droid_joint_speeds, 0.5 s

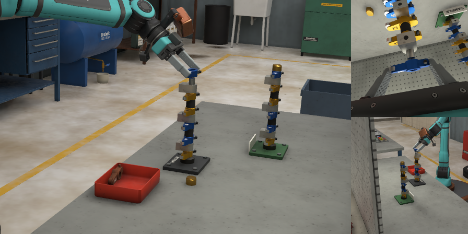R joints -69 -8 107 -47 56 70, 407 525 297, 74 22 -64, -29 96 0, 82. Camera 1331 -882 615, -55 79 -26, 81 58 5

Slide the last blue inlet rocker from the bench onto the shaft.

[0.00, 0.00, 0.04, -0.02, -0.03, 0.04, 0.34]
